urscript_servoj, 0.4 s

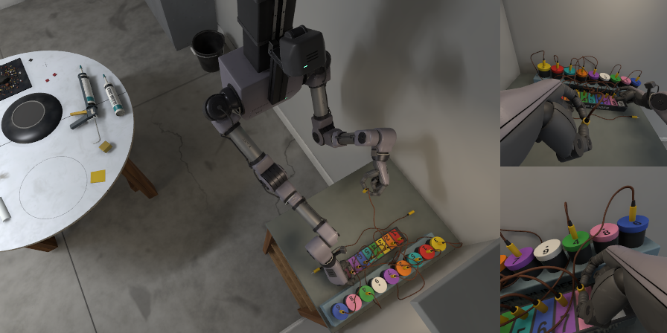R joints 56 -13 33 7 -40 49, 797 -45 58, 24 69 -68, 89 -43 -12, 0, tips 15 35 109, 22 56 110, 5 45 63, -12 43 56, -28 40 51. L joints 29 -3 120 23 -103 48, 562 146 207, 8 -71 -70, -96 -24 13, 0, tips 15 -36 108, 22 -57 110, 5 -46 62, -12 -43 56, -28 -40 51. Torso joints 513. Base. Camera 659 -432 1367, -33 19 -92, 50 86 -1
servoj([0.9828, -0.2266, 0.5824, 0.1172, -0.6949, 0.8594]) # right
rq_move(255) # right
set_thumb([0.015, 0.035, 0.109]) # right
set_index([0.022, 0.056, 0.110]) # right
set_middle([0.005, 0.045, 0.063]) # right
set_ring([-0.012, 0.043, 0.056]) # right
set_little([-0.028, 0.040, 0.051]) # right
servoj([0.5098, -0.0482, 2.0955, 0.4011, -1.7981, 0.8294]) # left
rq_move(254) # left
set_thumb([0.015, -0.036, 0.108]) # left
set_index([0.022, -0.057, 0.110]) # left
set_middle([0.005, -0.046, 0.062]) # left
set_ring([-0.012, -0.043, 0.056]) # left
set_little([-0.028, -0.040, 0.051]) # left
set_torso([0.513])
set_base([0.000, 0.000, 0.0000])

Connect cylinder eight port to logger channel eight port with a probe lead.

servoj([0.9642, -0.2263, 0.5832, 0.1175, -0.6852, 0.8537]) # right
set_thumb([0.020, 0.062, 0.091]) # right
set_index([0.020, 0.032, 0.091]) # right
set_little([-0.027, 0.039, 0.051]) # right
servoj([0.5078, -0.0484, 2.0998, 0.4013, -1.8013, 0.8307]) # left
set_thumb([0.017, -0.043, 0.105]) # left
set_index([0.021, -0.049, 0.105]) # left
set_ring([-0.012, -0.042, 0.056]) # left
set_little([-0.027, -0.039, 0.051]) # left
set_base([0.000, 0.000, 0.0001])
